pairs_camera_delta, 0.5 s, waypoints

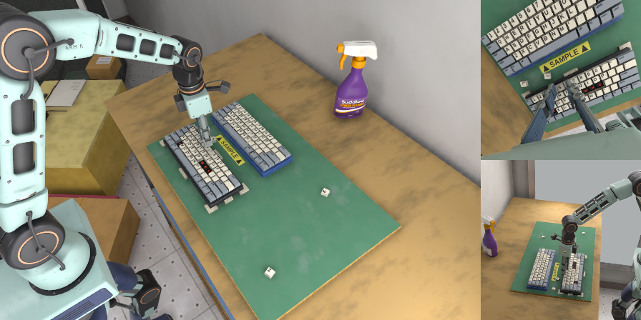R -102 -69 987, 10 62 78, 37 71 -61, 26. Base. Camera 1754, -8 -63 -77

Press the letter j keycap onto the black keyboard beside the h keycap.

position x=+14 y=-13 z=+45 rotation rx=+0.6 ry=+5.4 rz=+8.7 | base forward=+0 left=+0 turn_left=+0.0
